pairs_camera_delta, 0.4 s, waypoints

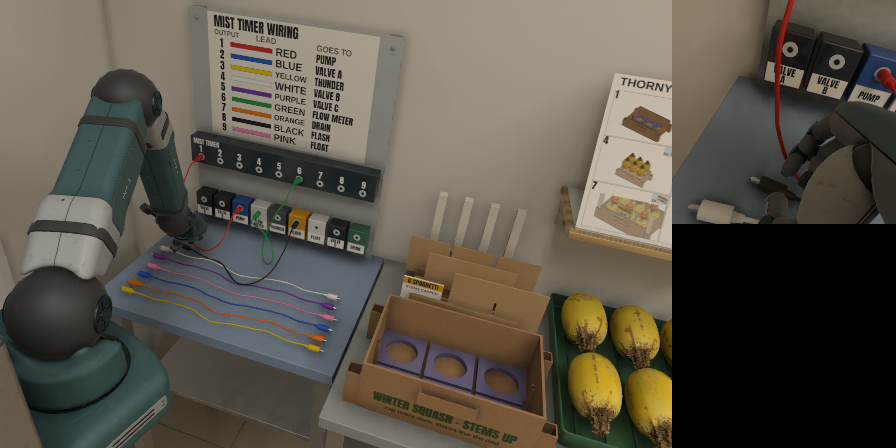R -400 56 1303, -46 61 65, 52 -41 75, 9, tips 17 29 107, 18 64 108, 6 44 74. Camera 779, 9 -85 -52

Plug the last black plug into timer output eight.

position x=+1 y=+13 z=+17 rotation rx=-0.1 ry=+0.3 rz=+0.2 grip=+1 thumb thumb_x=+0 thumb_y=+0 thumb_z=+0 index index_x=-1 index_y=-1 index_z=+0 middle middle_x=+0 middle_y=+0 middle_z=+0
